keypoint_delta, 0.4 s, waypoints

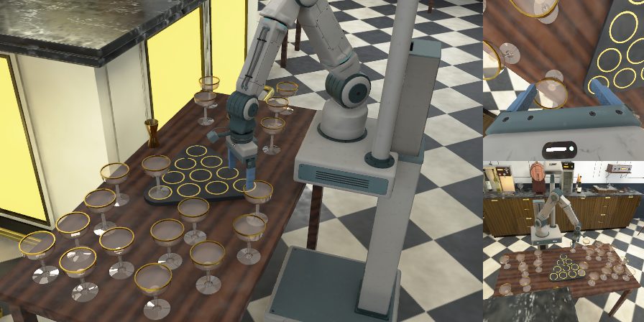R 6 857 1264, -1 100 0, -45 0 89, 106. Base. Camera 1015, 1 54 84, 100 -1 0

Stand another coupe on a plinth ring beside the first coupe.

R547510483507500501498502496 B500500500
